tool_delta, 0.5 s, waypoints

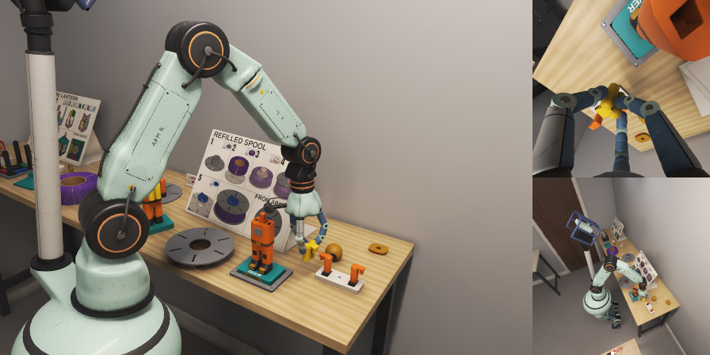R 107 594 969, 8 100 -6, 28 3 96, 25, tips 0 -30 146, -2 -1 143, -25 16 146. Base. Camera 1550, 0 39 92, 100 -1 0

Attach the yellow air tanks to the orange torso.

R528535448513507585485t500507498i499500499m506493497 B500500500
